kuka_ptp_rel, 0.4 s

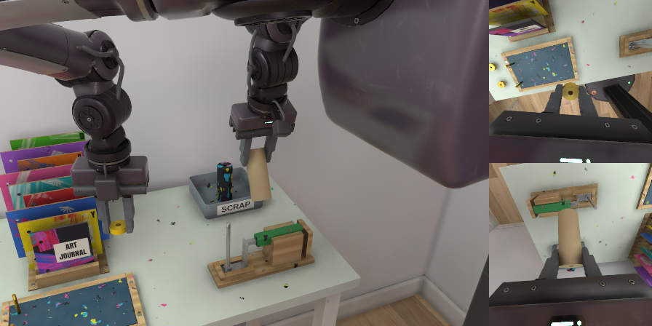R joints 92 5 -115 99 -68 -18 12, 433 12 1052, 27 -4 -96, 14 99 0, 37. L joints 74 62 -101 105 -67 -14 107, 407 293 1000, 0 0 -100, -40 -92 0, 27. Torso joints 947. Base. Camera -221 408 1458, 76 -43 -48, -48 -88 3

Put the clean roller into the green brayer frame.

R: PTP_REL {A1 2.21, A2 -2.32, A3 -7.65, A4 9.48, A5 13.86, A6 -20.01, A7 -16.86}
R: GRIP(26.7)
L: PTP_REL {A1 0.01, A2 -0.05, A3 0.00, A4 -0.07, A5 -0.01, A6 0.03, A7 -0.01}
L: GRIP(0.0)
